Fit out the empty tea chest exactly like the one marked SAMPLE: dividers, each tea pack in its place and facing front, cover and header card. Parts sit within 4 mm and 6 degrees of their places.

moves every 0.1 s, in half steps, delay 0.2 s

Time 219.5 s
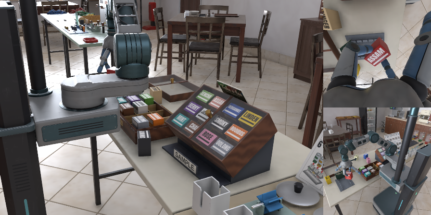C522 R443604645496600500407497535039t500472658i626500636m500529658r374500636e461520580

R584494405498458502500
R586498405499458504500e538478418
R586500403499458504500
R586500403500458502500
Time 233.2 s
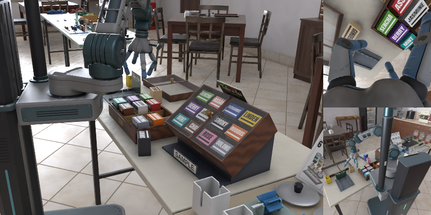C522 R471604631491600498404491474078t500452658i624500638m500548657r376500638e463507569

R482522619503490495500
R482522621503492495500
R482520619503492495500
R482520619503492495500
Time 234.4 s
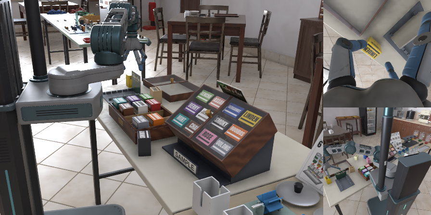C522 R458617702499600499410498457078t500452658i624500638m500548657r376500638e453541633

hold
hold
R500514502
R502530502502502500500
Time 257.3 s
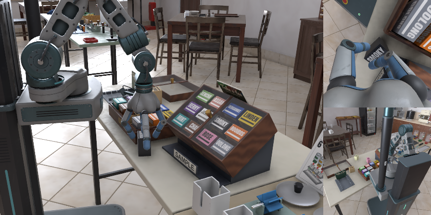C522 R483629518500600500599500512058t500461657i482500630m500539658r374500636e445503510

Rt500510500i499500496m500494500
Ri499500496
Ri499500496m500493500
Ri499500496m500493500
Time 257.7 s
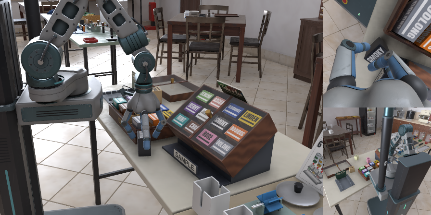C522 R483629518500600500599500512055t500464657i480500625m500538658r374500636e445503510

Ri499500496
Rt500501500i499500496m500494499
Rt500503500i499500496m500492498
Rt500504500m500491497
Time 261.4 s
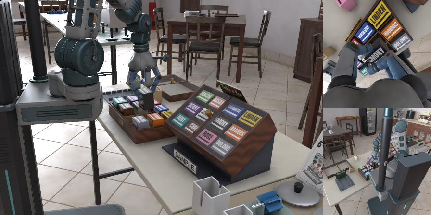C522 R482606568508600503410508457039t500471658i478500616m500529658r374500636e445494522

R500502502
R502518500500500498500
R502536500500498498500
R500554502
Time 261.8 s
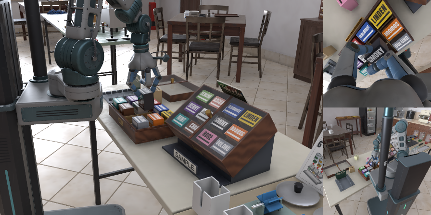C522 R482606568508600504410509457039t500471658i478500616m500529658r374500636e445494522

R500564500
R500562500
R500552500
R500536500
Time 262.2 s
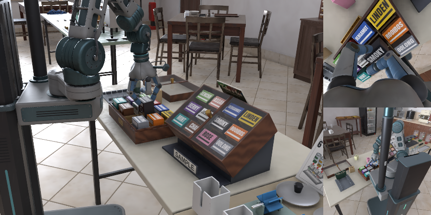C522 R482617569508600504411509456039t500471658i478500616m500529658r374500636e450496529

R500524498
hold
R500502500
hold
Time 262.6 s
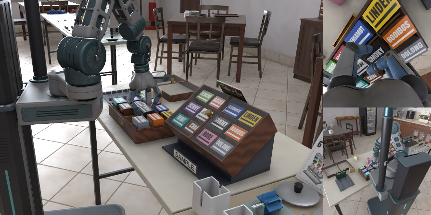C522 R482626568508600504411509456039t500471658i478500616m500529658r374500636e455500535

hold
Rt500501499m500506499
Rm500505499
Rt500502499m500505499
Rm500506500
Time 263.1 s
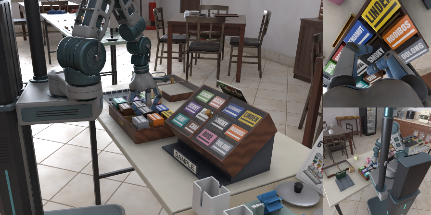C522 R482626568509600504411509456042t500471657i478500616m500532658r374500636e455500535

Rt500501500m500504500
Rt500499501m500501501
Rm500498501
hold
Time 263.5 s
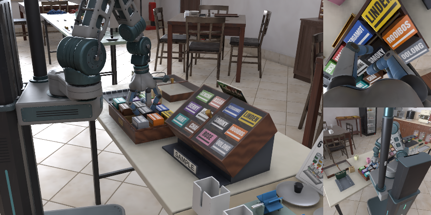C522 R482626568509600504411509456046t500472657i478500616m500538657r374500636e455500535

hold
hold
hold
R500488500501500496500
R500478502504500491500
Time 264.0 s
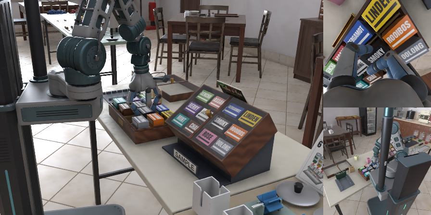C522 R482626568509600504411509456045t500471658i478500616m500536658r374500636e455500535

R502482502502500491500
R504494501501500496500
R507500505m500501500
R509502502
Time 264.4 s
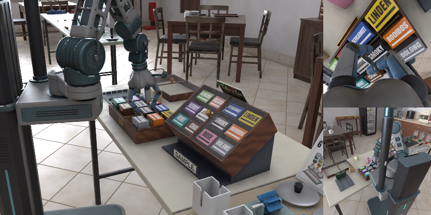C522 R483623569513599506411514456045t500471658i478500616m500535658r374500636e452498533

R509502502
R507502505m500501499
hold
hold
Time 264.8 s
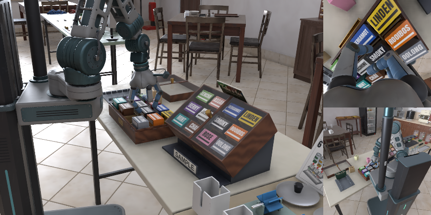C522 R484623570514599506411515456046t500471658i478500616m500536658r374500636e453498533

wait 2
R502482500
R504462499500504500500
R521448504503524504500
R545446512503548507500
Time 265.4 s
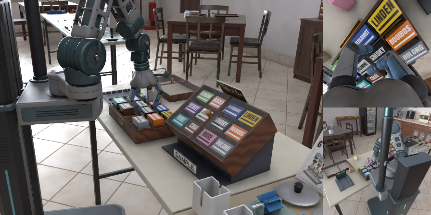C522 R485623570513599506411515456047t500471658i478500616m500537657r374500636e452498532

R564468517506566509500
R571494519506576509500e541522523
R575508521504582509500
R575510519504582509500
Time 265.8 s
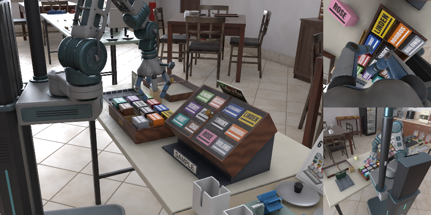C522 R491612572512599506403513479047t500471658i478500616m500537657r374500636e453496529

R575512521503582507500
R575510519503582507500
R575510519503582506500
R575510519501580506500
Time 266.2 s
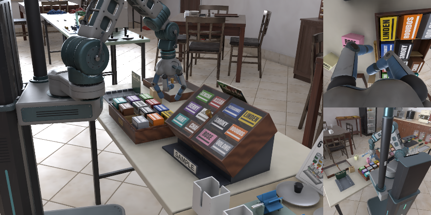C522 R509614577506600503411504546047t500471658i478500616m500537657r374500636e465503536

R571510519499576506500e553536525
R564508517499570504500
R549506511500554502500
R532504508500536502500
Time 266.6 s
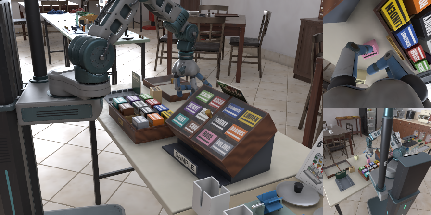C522 R525616581501600501452500588047t500471658i478500616m500537657r374500636e478510543

R515502505500518500500
R504500501
hold
hold
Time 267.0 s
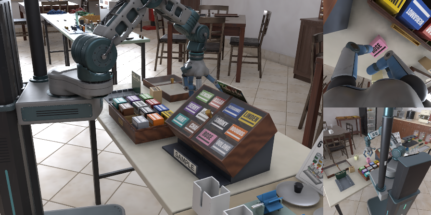C522 R532617583500600500480500598047t500471658i478500616m500537657r374500636e484513546

Rt500490499m500502500
hold
Rt500492500
hold
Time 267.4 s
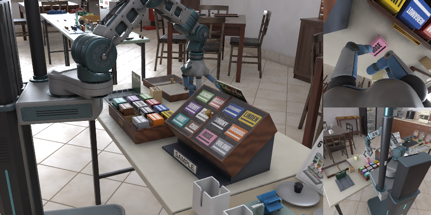C522 R532617583500600500480500598049t500469658i478500616m500537657r374500636e484513546

hold
hold
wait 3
R500516500500502500500
R498530500
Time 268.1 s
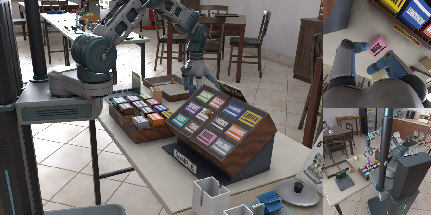C522 R532617583500600500480500598059t500461658i478500616m500539657r374500636e484513546

R498540500500502500500
R500542500
R500538500
R500530500
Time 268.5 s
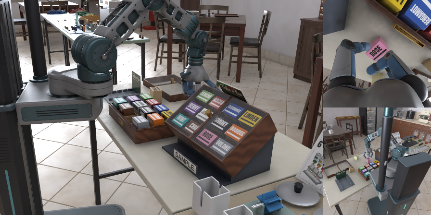C522 R532624583500600500482500598059t500461658i478500616m500539657r374500636e485515547

R500516500
hold
R500500500
hold
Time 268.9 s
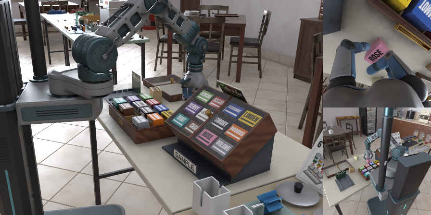C522 R532629583500600500482500598059t500461658i478500616m500539657r374500636e488518549

Rt500510500m500495501
hold
Rt500508500m500494501
Rm500493500
Rm500494499
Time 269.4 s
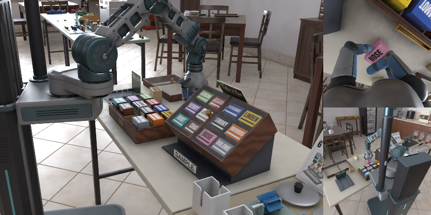C522 R532629583500600500482500598046t500470658i478500616m500535658r374500636e487518549

Rm500495499
Rt500502499m500493498
Rm500491497
Rt500504498m500490496
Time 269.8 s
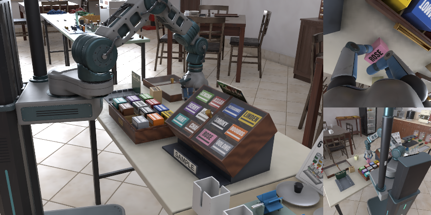C522 R532629583500600500482500598041t500470658i478500616m500531658r374500636e487518549

Rt500505498m500489496
Rt500507497
Rt500508498
hold
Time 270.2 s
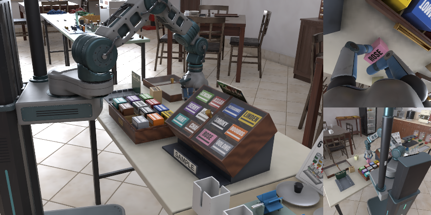C522 R532629583500600500482500598039t500470658i478500616m500528657r374500636e487518549

R500496500
R498480498500498500500
R491460498500492500500
R474436491500474500500
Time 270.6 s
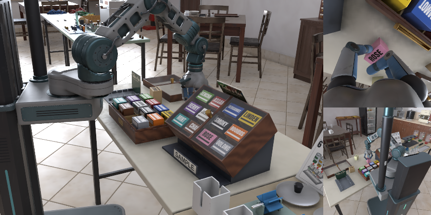C522 R532628583500600500481500598039t500471658i478500616m500529658r374500636e487518549

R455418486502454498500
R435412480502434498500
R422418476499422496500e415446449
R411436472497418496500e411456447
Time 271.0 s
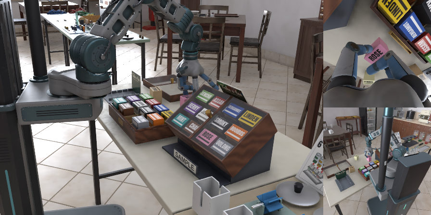C522 R525614581502600501458500591039t500471658i478500616m500529658r374500636e480510543

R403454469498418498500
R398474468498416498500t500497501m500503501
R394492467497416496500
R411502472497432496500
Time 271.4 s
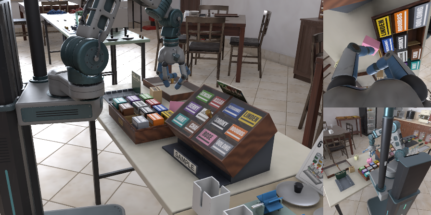C522 R506601574504600502414503550024t500477656i478500616m500520655r374500636e461499531

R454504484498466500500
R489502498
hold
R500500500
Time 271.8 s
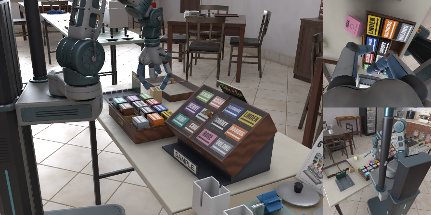C522 R491601569506600503401505513037t500472658i478500616m500527657r374500636e449494523

R500500500500500500500t500498500i507500512m500503500r502500502
R511506502500508502500t500486500i569500547m500514500
R521512502499520506500t500480500i642500522m500520500
R542524504498538513500
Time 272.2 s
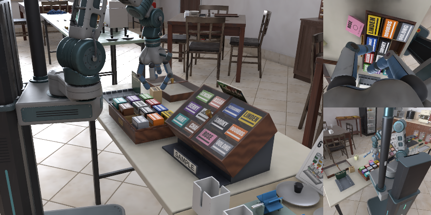C522 R492601570505600503401505514040t500470658i482500624m500529657r375500636e449495523

R560536507497556517500
R573544509494568521500i530500481
R579548508490574522500i511500490
R581550507488576521500
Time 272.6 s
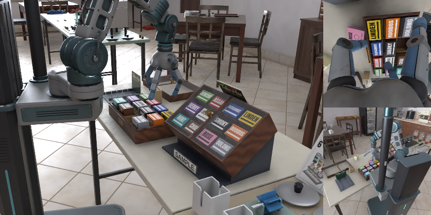C522 R502607571495600500411495546077t500451658i616500645m500548657r376500638e460498530

R581550509485576519500
R577546508481572518500
R572544507481566518500
R556536506484552513500
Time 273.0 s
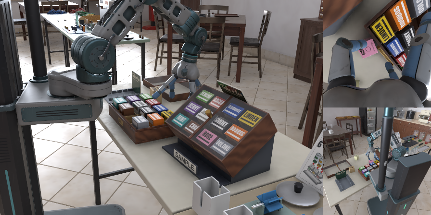C522 R518618573478598497451492587078t500451658i624500639m500548657r376500638e482510540

R540524505487534508500e546542516
R521512502493518503500
hold
hold
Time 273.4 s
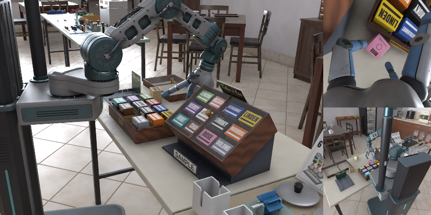C522 R529624575468594495483500599078t500451658i624500638m500548657r376500638e499522546

hold
R500514502
R500530502502500498500
R500538502
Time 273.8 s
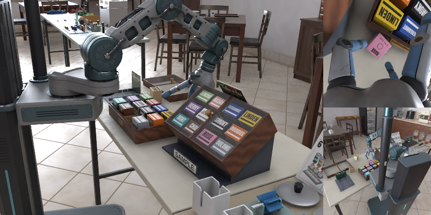C522 R529625574468595495484500599078t500451658i624500638m500548657r376500638e500523547

R500538502
R500534502
R500530500
R500518500
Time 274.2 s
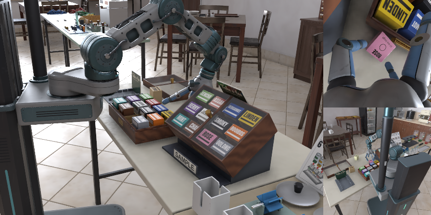C522 R529633575468595495484500599078t500451658i624500638m500548657r376500638e501526548

hold
hold
hold
Rt500510499i504500496m500492500r498500498
hold
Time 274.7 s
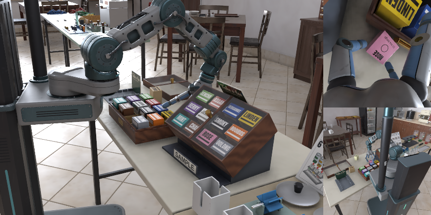C522 R529636575469595496484499599078t500451658i624500638m500548657r376500638e502529549

Rt500508500m500492500
Ri503500496
Rm500496500
Rt500502500i500500499m500494500
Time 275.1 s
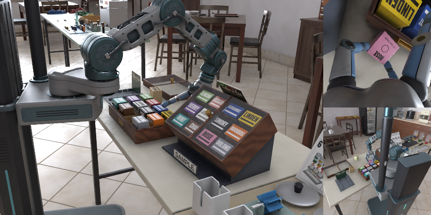C522 R529636575469595496484499599062t500460658i627500635m500541658r374500636e502529549

Rt500503499i499500501m500493499
Rt500504499m500492498
Rm500492498
Rt500505498m500492497
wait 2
R500480500
R502458502499500496500
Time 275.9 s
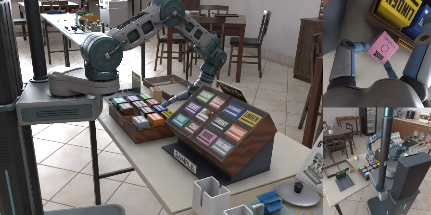C522 R529636575469595496484499599059t500461657i626500636m500539658r374500636e502529549

R513438516502500477500
R525432534506500454500
R533448549510500433500
R541472555510500423500
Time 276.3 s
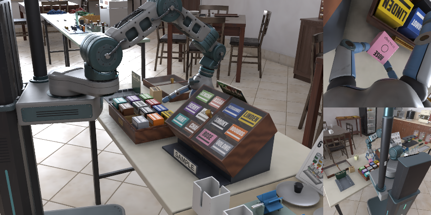C522 R531629576475597496485500599059t500461657i626500636m500539657r374500636e498522548

R543488557510500421500e424480520
R540494553508500425500e439502532
R529504537506500444500
R519514523504500465500
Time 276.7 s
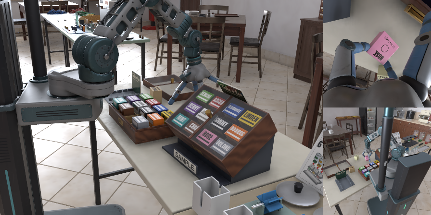C522 R540621588527596505485499599059t500461657i626500636m500539657r374500636e480513549

R508516513503500483500
R501508504501500494500
hold
hold
